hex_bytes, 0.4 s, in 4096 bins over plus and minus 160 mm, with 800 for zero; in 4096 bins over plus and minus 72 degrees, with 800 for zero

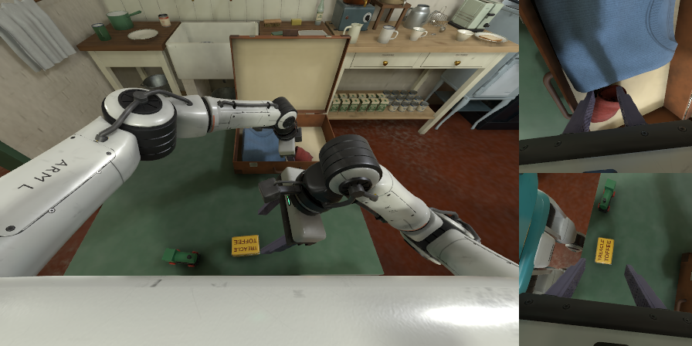R 15 414 126, -38 93 -3, -8 0 100, 80. L 124 510 450, 26 92 29, 4 -31 95, 45. Base. Head 0 55. Camera 560, 0 82 57, 100 0 0

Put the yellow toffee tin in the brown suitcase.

8008008008008008005F281680A6D3800800800A65800800800800800
